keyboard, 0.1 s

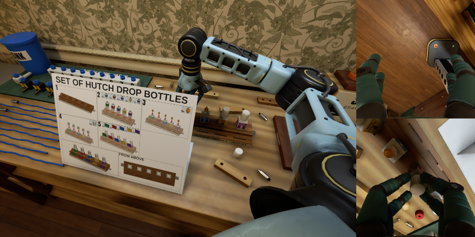R 41 412 457, 0 100 0, -80 0 -61, 13, tips 19 -14 131, 19 15 131, -19 15 131, -19 -15 131. L -487 276 -45, 0 100 0, 86 0 51, 112, tips 19 66 131, 19 -66 131, -19 -66 131, -19 66 131. Base. Head -30 48. Camera 518, 0 74 67, 100 0 0

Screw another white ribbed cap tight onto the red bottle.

R> q12
